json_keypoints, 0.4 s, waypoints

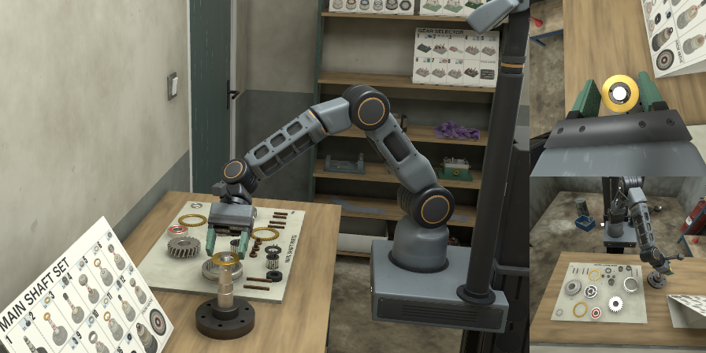R 516 320 187, 1 79 -62, 100 -1 0, 61. Base. Camera 269 1510 793, 13 -93 -34, -99 -15 2
{"arm": {"points": [514.1, 225.5, 261.0, 475.4, 320.7, 187.1, 556.0, 319.5, 187.3]}, "base": [0.0, 0.0, 0.000]}

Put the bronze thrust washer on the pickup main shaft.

{"arm": {"points": [514.0, 224.1, 220.5, 480.6, 319.5, 146.7, 551.9, 317.9, 146.8]}, "base": [-0.3, 0.0, 0.000]}
